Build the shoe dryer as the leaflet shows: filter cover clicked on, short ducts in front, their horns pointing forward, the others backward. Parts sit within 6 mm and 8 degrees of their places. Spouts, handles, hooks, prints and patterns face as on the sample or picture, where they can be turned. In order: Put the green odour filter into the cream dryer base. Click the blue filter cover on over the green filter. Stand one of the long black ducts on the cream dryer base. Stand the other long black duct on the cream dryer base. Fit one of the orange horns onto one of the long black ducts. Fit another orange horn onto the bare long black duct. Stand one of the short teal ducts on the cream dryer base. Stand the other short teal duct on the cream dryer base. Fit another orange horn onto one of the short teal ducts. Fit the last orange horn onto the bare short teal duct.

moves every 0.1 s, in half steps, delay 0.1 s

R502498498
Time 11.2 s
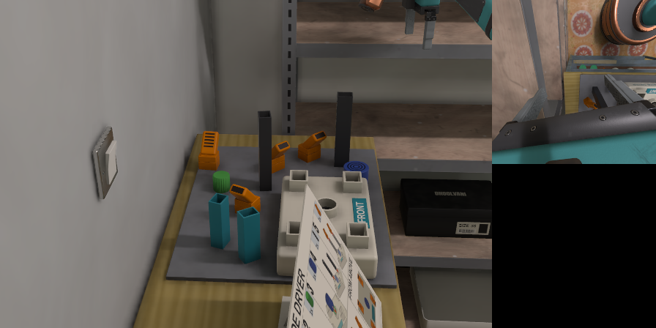C529 R605642664500600500516500401110

E495510
E482534
E464569
E446603
E435624
E433628
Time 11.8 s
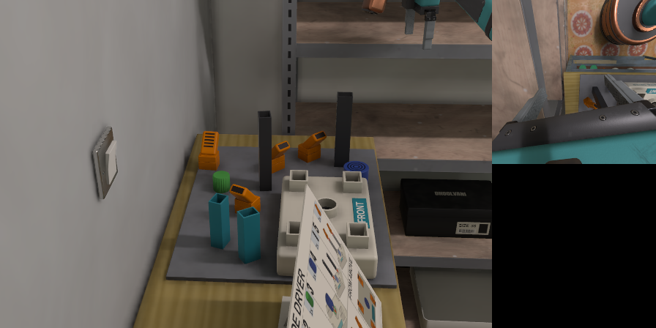C529 R605642664500600500516500401110

E441613
E457581
hold
hold
hold
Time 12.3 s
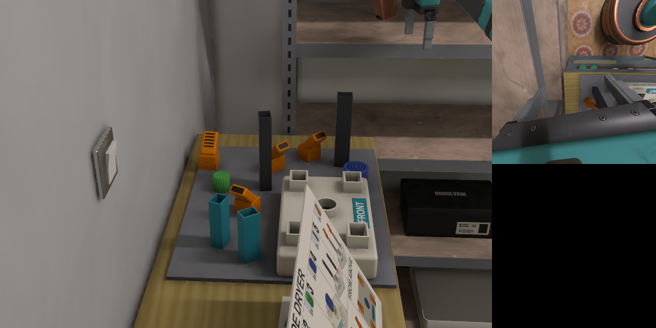C529 R605642664500600500516500401110

hold
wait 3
R503496496
R503496494 B500499500
R503496492 B499497500
R504498490 B499496500
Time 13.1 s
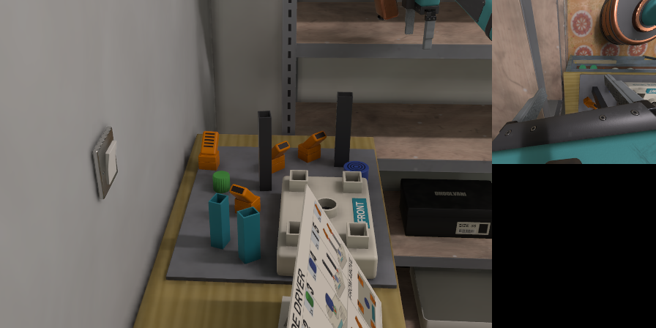C529 R605642663500600500516500401110

R502498488 B499495500
R501498482 B499494500
R502496478 B498492500
R504498478 B498491500
R504498476 B498490500
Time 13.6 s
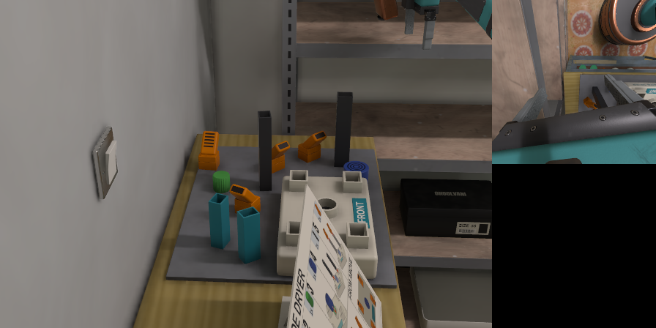C529 R605642664500600500516500401110

R500498474 B498489500
R501496470 B498488500
R501496468 B497487499
R502496466 B497486499
R502498464 B497485500
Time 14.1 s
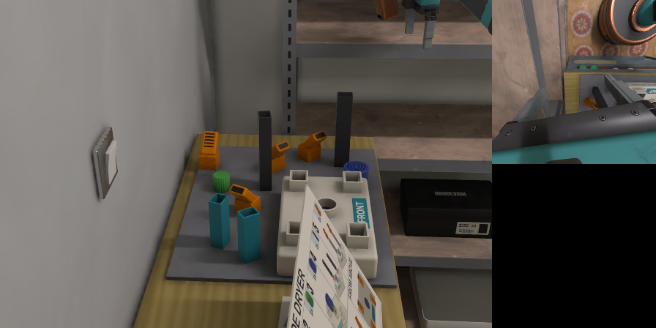C529 R605642664500600500516500401110

R500496462 B497484500
R501498460 B497483500
R501498460 B497483499
R503498458 B497483500
R501496456 B496483500
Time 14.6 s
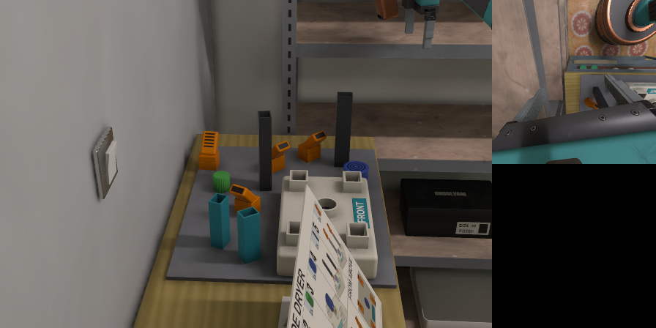C529 R605642665500600500516500401110

R501496456 B496482500
R501496458 B496481499
R501498458 B496481499
R501498456 B496482500
R501496454 B496482500
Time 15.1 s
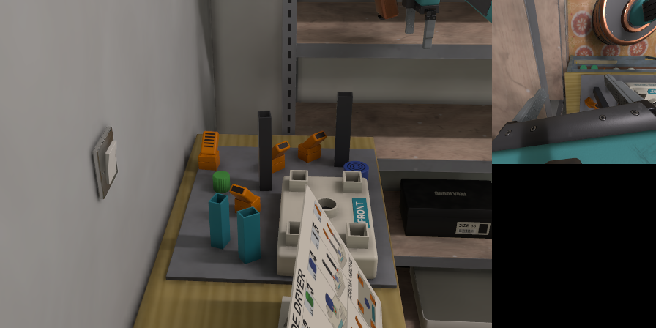C529 R606642665500600500516500401110

R501496454 B497482500
R501498458 B497482500
R500498460 B497482500
R501498458 B496483500
R500496460 B496484499
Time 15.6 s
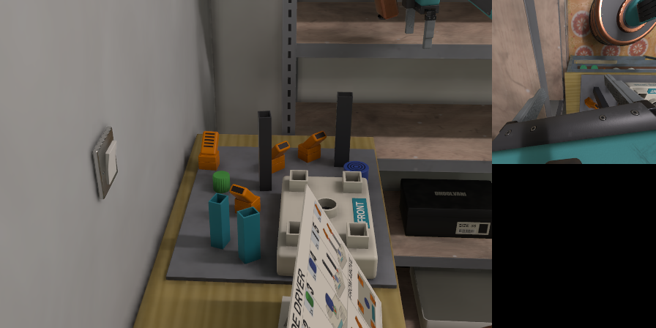C529 R606642665500600500516500401110

R502496460 B497484499
R502498464 B497485500
R501498466 B497485500
R501498466 B497487500
R501496468 B498487499
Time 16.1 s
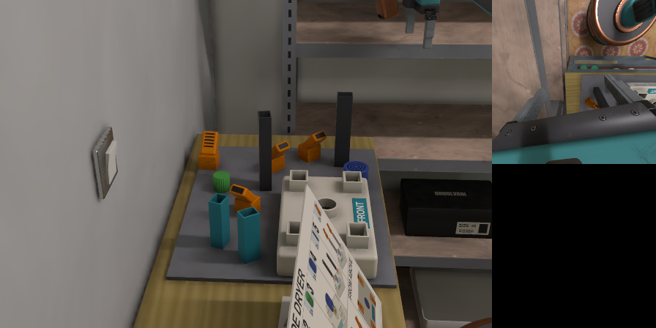C529 R606642665500600500516500401110

R500498472 B498489500
R502496474 B498490500
R504498476 B498491500
R501498478 B498492500
R501500484 B499493500
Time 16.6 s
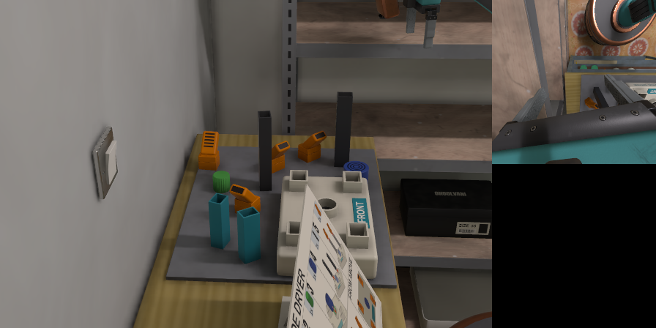C529 R606641665500600500516500401110

R500498486 B499494500
R502496486 B499495500
hold
R503496492
hold
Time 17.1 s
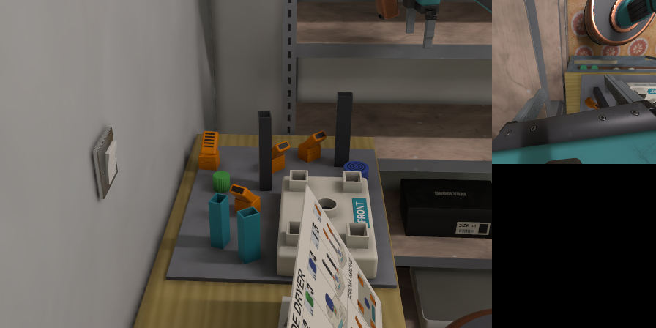C529 R606642665500600500516500401110

hold
hold
R493502493500500500460
R478506486500500500460
R451512474500502500469
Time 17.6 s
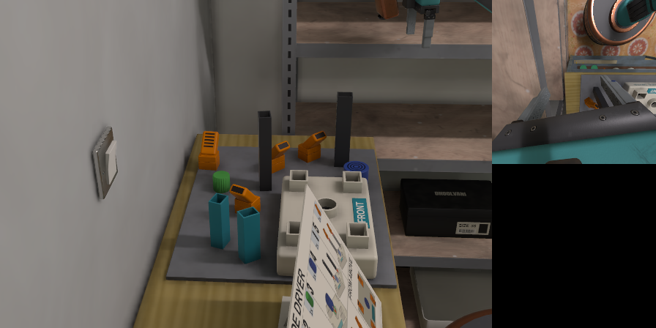C529 R605642664500600500516500401075

R424516466500506500500
R399520458500512500500
R383520454500520500500
R377522456500530502500
R373522459500538502500
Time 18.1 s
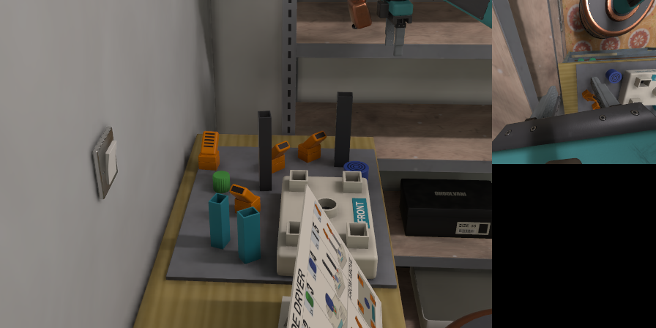C529 R587646657501600500508500400066

R374526463500544502500
R374526466500548502500
R376530468500550502500
R375530469500550502500
R376534467500550502500
